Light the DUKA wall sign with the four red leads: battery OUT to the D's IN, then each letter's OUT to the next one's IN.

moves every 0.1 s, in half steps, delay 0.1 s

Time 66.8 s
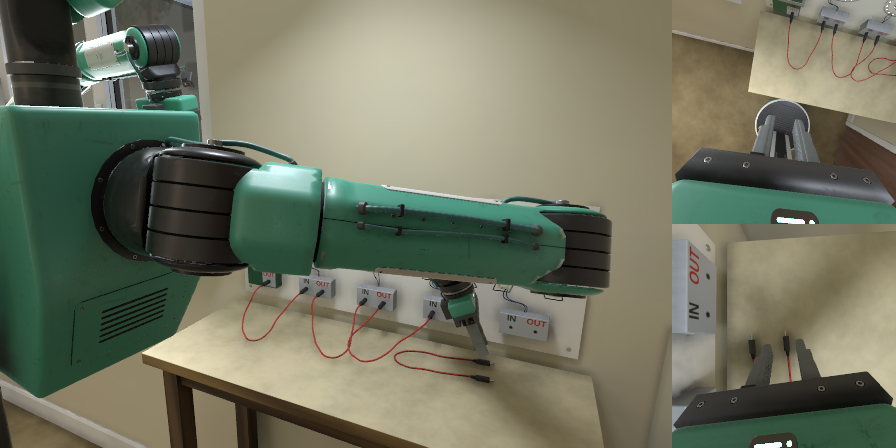C513 R580618448540591486468500405032e566538369 L425521463508598518591500459026e344472506

R498524498
R498506498
hold
hold
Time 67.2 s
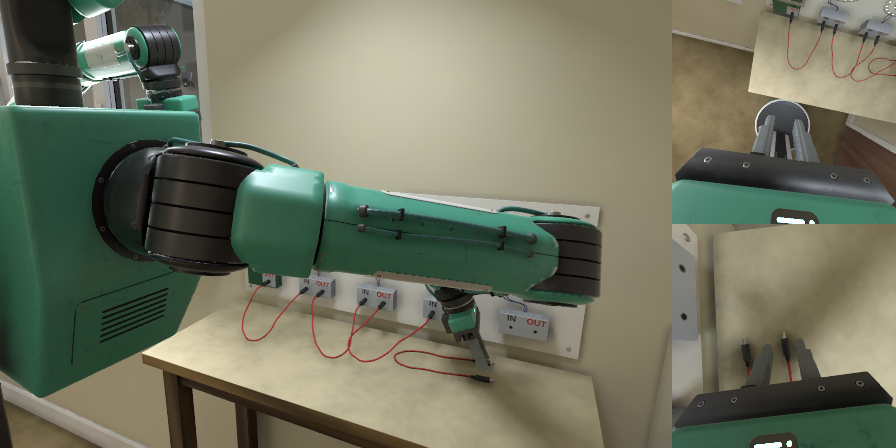C513 R580625448540591485466500406032e565541370 L425521463508598518591500459026e344472506

R496516500500502500500
R496536500
R496540498500502500500
R498532498
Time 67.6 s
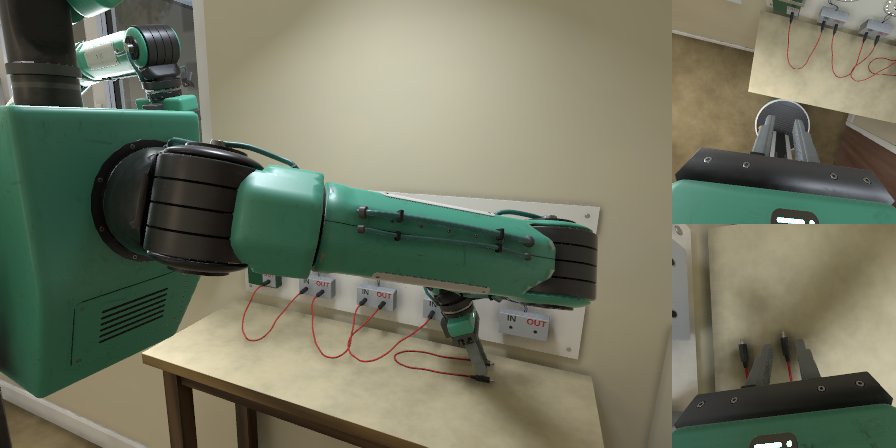C513 R580629448540591485465500406032e564543371 L425521463508598518591500459026e344472506

R496518500
hold
R498498498
R500498498500500500468
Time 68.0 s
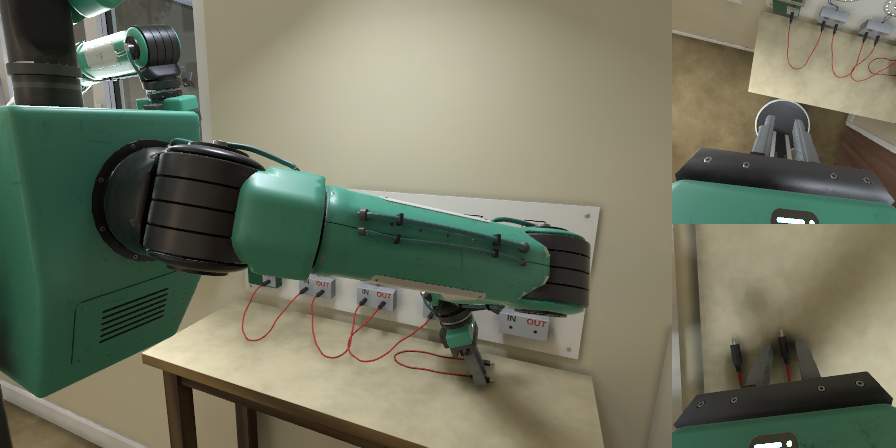C513 R580634448539591485464500407032e563545372 L425521463508598518591500459026e344472506

hold
hold
hold
hold
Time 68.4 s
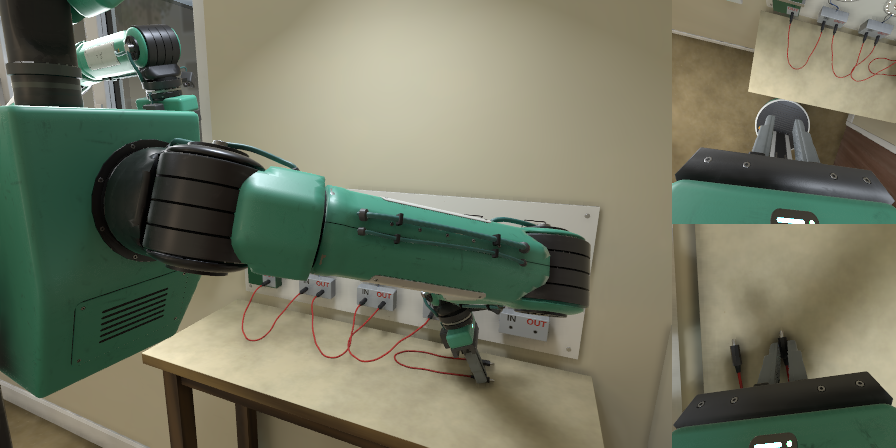C513 R580634448539591485464500407011e563545372 L425521463508598518591500459026e344472506

hold
R498470496
R499444486500498500500
R504442456500490500500
R511456426500484500500
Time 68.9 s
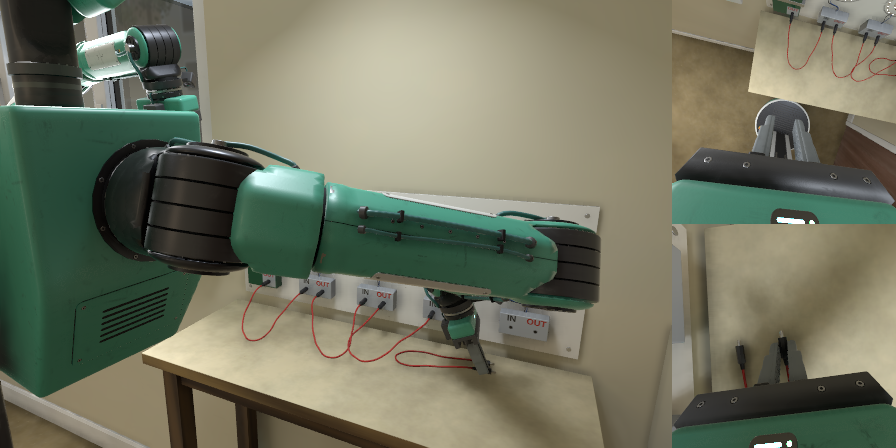C513 R580626446540591486466500406011e565542370 L425521463508598518591500459026e344472506

R515474405500482500500
R514490397500480500500
R514498395500478500500
R514498397500478500500
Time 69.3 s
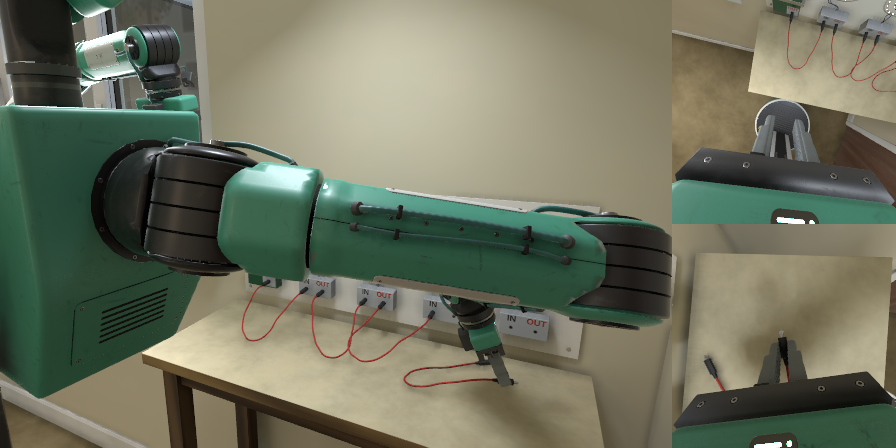C513 R583622425542591492480500402011e567536348 L425521463508598518591500459026e344472506

R514496399500478500500
R512494401500476500500
R507494420498470500500
R500492448498466500500
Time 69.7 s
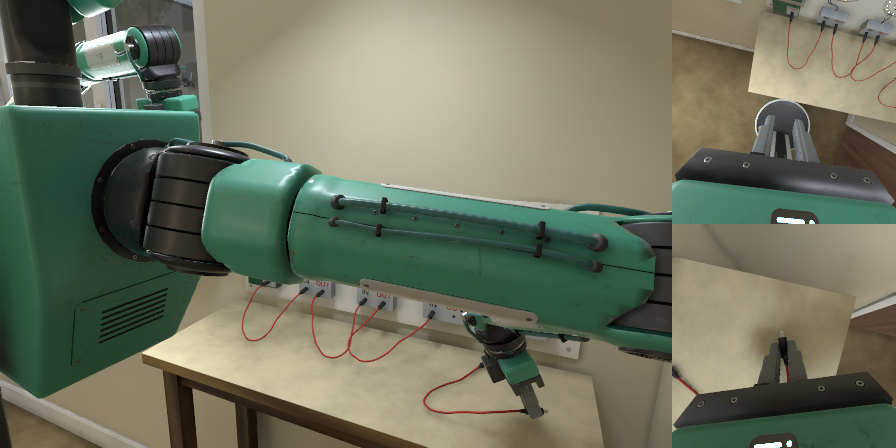C513 R587621402542591501502500400011e561530319 L425521462508598518591500459026e344472507

R489490486500464500500
R483488521500464500500
R476488551500464500500
R471488571500464500500
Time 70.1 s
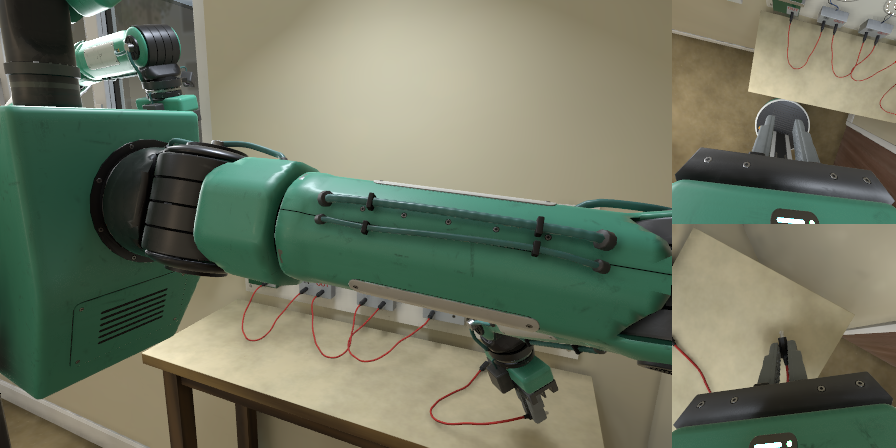C513 R584619405540591512530500405011e560528315 L425521463508598518591500459026e344472507

R467486585500462500500e520506549
R465484591500462500500e522502563
R465484593500464500500e520506565
R465486591500464500500e516512565
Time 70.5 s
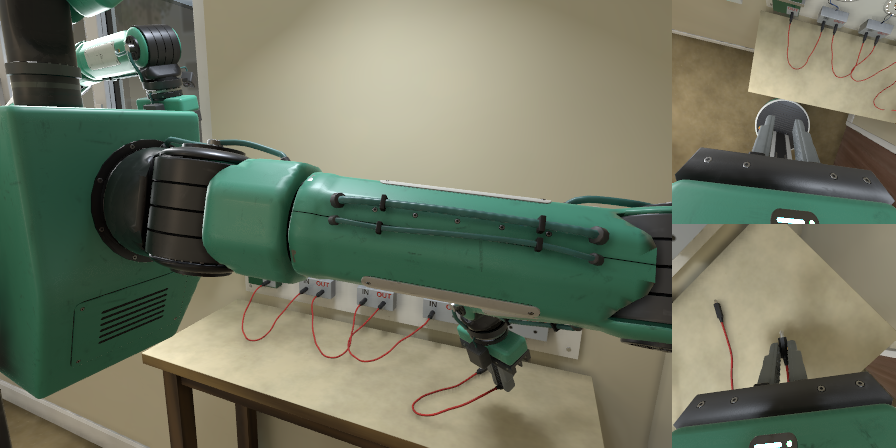C513 R578617422536591522552500415011e563529324 L425521463508598518591500459026e344472507

R463486591502462500500e514510568
R463486591502462500500e514502568
R463484591500464500500e513504574 Le498500498
R465484591500464500500
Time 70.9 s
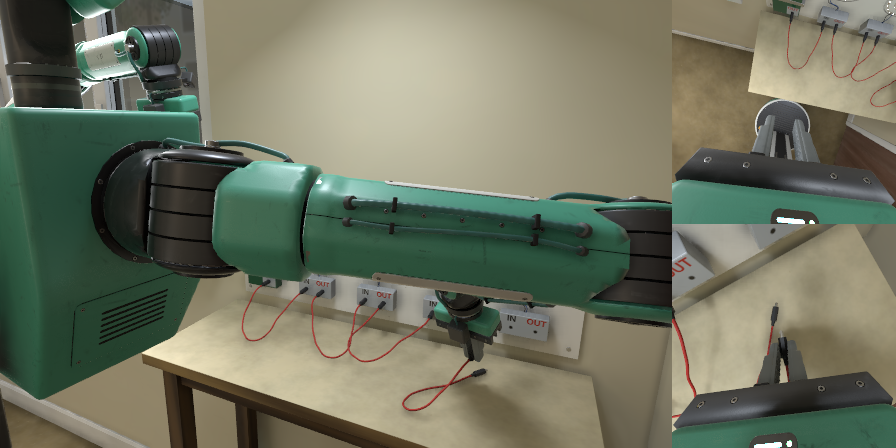C513 R570614445527591532576500435011e567531342 L425521463508598518591500459026e344472506

R467486589500466500500
R475490585500470500500
R489492574502478500500
R500496560502488500500
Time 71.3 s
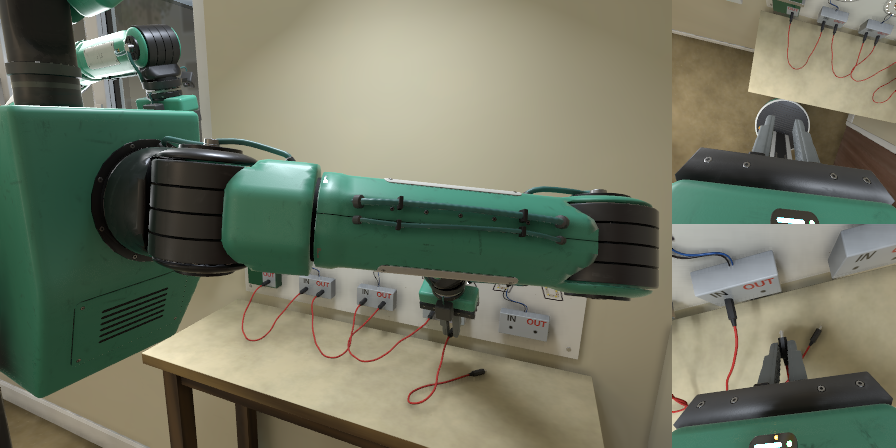C513 R565613462520591537588500453011e567532354 L425521463508598518591500459026e344471506

R508498546
R511500536500498500500
R507500518
R502498504
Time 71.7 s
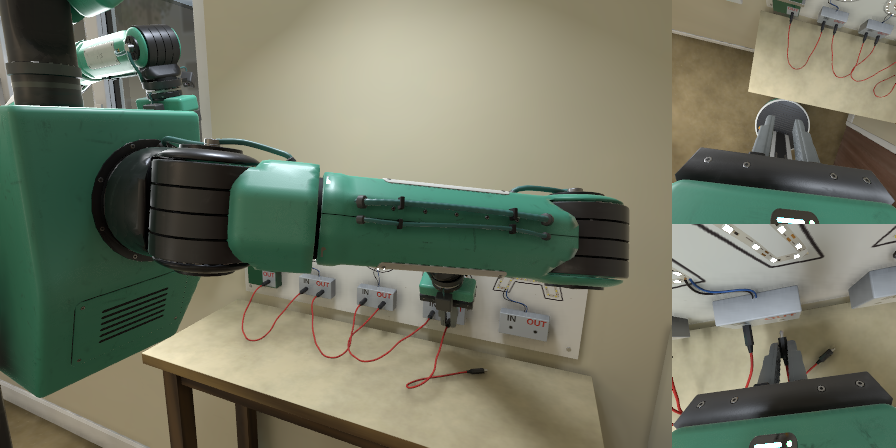C513 R567613472518591538590500456011e567533363 L425521463508598518591500459026e344471506

hold
R498498498
hold
hold
R504496504
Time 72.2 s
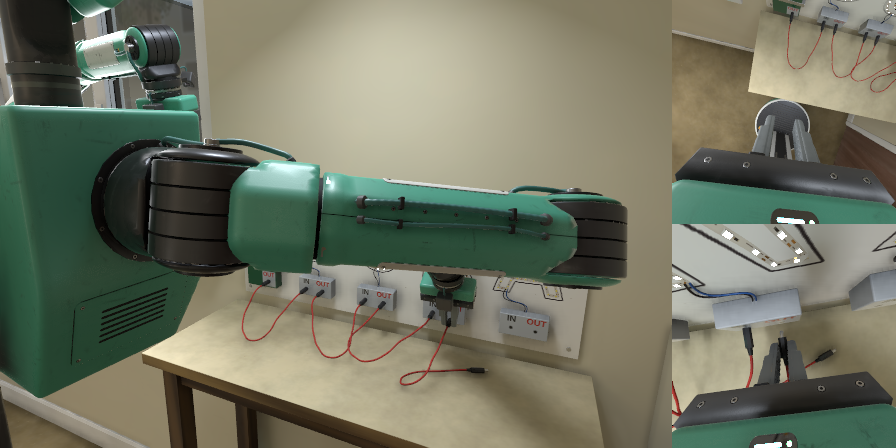C513 R568613472518591538590500456011e567533364 L425521463508598518591500459026e344471506

R508496508
R508496510
R504496510
R502496510
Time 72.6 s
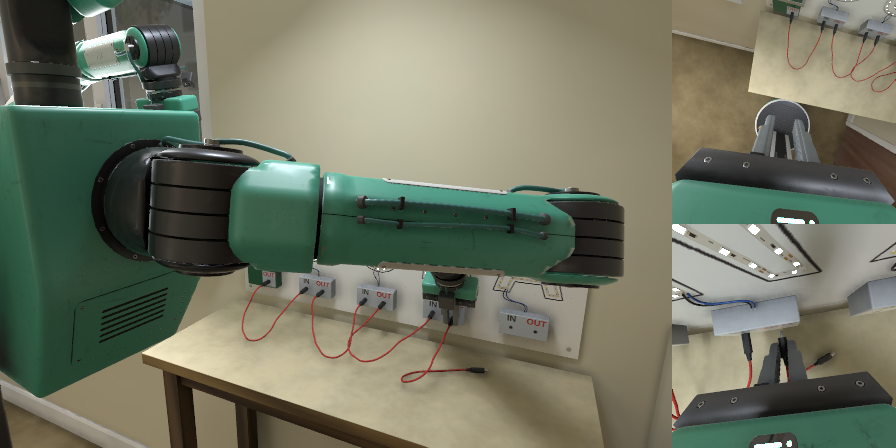C513 R569613473518591538590500456011e567533365 L425521463508598518591500459026e344471506

R504498512
R507498518
R509498522
R511498524
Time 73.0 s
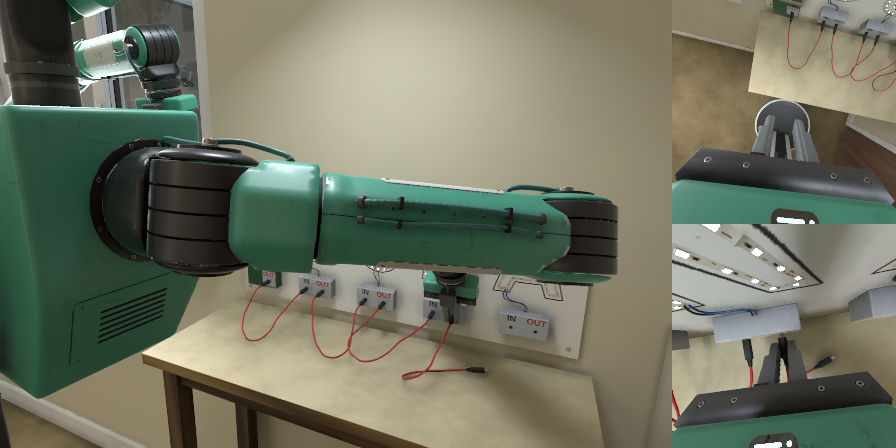C513 R570613475518591537590500456011e566533368 L424521462508598518591500459026e344471506

R513498526
hold
R509498518
R504498510
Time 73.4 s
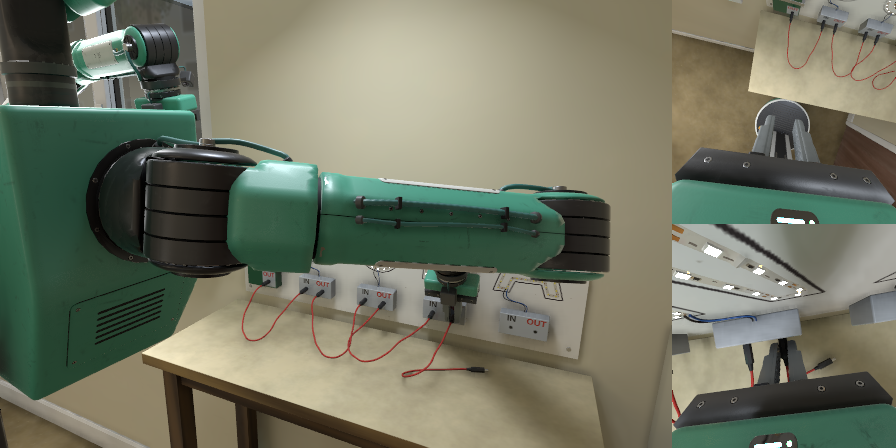C513 R571613476517592535590500456011e566533370 L424521462508598518591500459026e344471506

R502498504e502492494
R500498504e502492494
R500496504
hold
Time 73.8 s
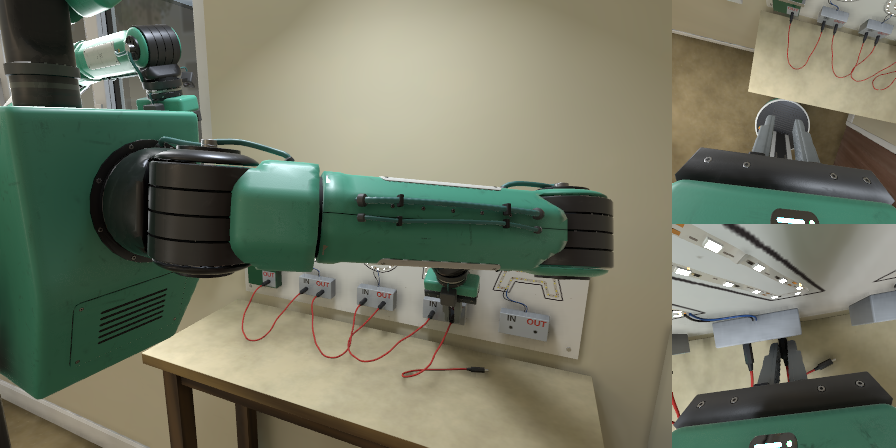C513 R571613476518591537590500456011e566532369 L425521463508598518591500460026e344472506

hold
R498496502
R498496500
hold
R498496498
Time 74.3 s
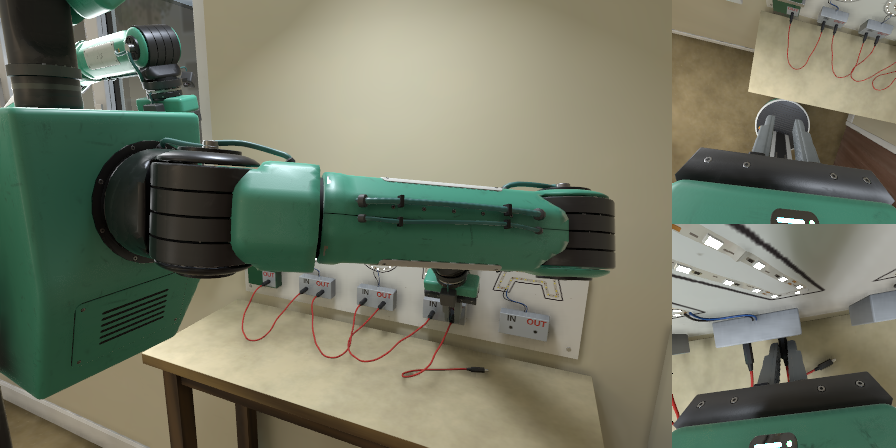C513 R571613476518591537590500456011e566532368 L425521463508598518591500460026e344471506

hold
hold
R498496498500500498515
hold
hold
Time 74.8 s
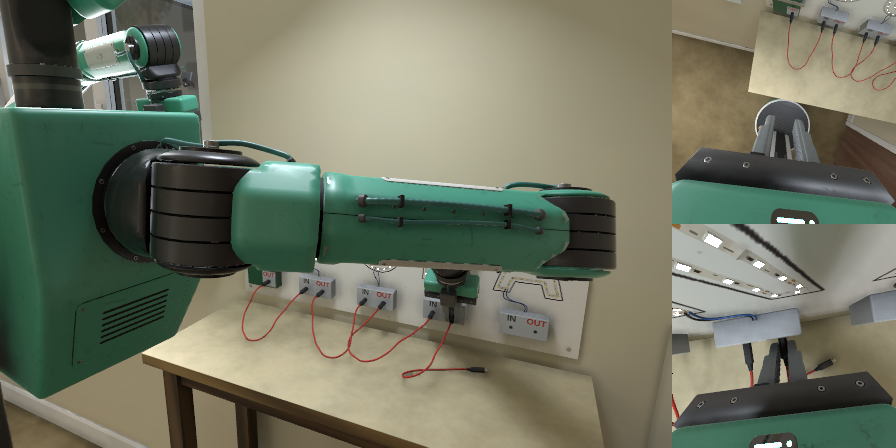C513 R571613476519591537590500456026e566532368 L425521463508598518591500459026e344471506

hold
R494488492
R487468478
R487458464500508500500
